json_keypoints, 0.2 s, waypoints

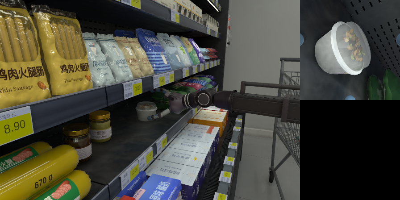R 847 526 70, 80 53 -29, 60 -65 48, 132, tips 0 -74 147, 64 37 147, -64 37 147. Camera -92 919 319, 91 -35 -21, -36 -93 1
{"arm": {"points": [751.2, 462.3, 104.3, 801.9, 574.7, 33.6, 892.6, 476.5, 106.4], "thumb": [0.0, -74.2, 146.8], "index": [64.1, 37.1, 146.6], "middle": [-64.1, 37.1, 146.6]}}

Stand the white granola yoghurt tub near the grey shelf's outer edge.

{"arm": {"points": [786.5, 486.7, 102.4, 836.3, 598.8, 30.5, 927.9, 500.8, 103.0], "thumb": [0.0, -74.1, 146.8], "index": [64.4, 37.3, 146.5], "middle": [-64.4, 37.3, 146.5]}}
